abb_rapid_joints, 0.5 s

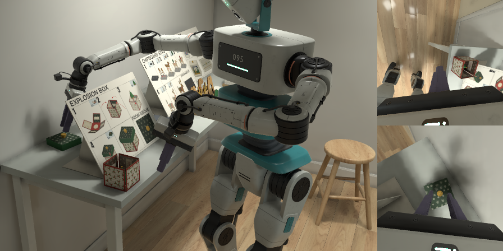R joints 69 73 -80 75 -99 60 18, 530 -565 76, 33 -8 -94, -24 -97 0, 45. L joints 80 30 -87 103 81 -67 -68, 457 6 122, 10 -36 -93, 61 -71 35, 0. Torso joints 390. Base. Camera 1179 1036 802, -58 -72 -39, -79 62 3
T_ROB_R: MoveAbsJ [69.3,73.5,-80.4,75.3,-98.9,59.6,17.5], vmax, fine, tool0;
T_ROB_R: g_MoveTo 45.5;
T_ROB_L: MoveAbsJ [79.7,30.3,-87.2,103.4,81.3,-67.5,-68.3], vmax, fine, tool0;
T_ROB_L: g_MoveTo 0.0;
Set_torso [390.1];
Set_base [0.0,0.0,0.0];

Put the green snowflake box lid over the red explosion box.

T_ROB_R: MoveAbsJ [69.1,70.6,-84.1,71.0,-97.7,55.4,16.5], vmax, fine, tool0;
Set_base [0.1,0.0,0.0];
